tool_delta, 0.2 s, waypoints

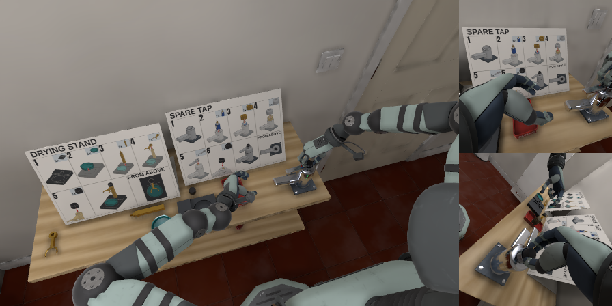R 257 761 471, -1 100 1, -99 -1 -15, 17, tips 13 24 104, 20 54 105, 5 54 105, -9 35 48. L 45 745 382, 70 65 30, 40 -1 -92, 50, tips 12 -8 105, 20 -71 105, 5 -71 105, -8 -34 55. Base. Camera 909, -2 83 56, 100 3 0

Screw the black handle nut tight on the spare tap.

R500500499500500555485t502514496i499494499m500492497r500500499 L500500500500500500501t500499500i500500500m500500500r500500500 B500500500
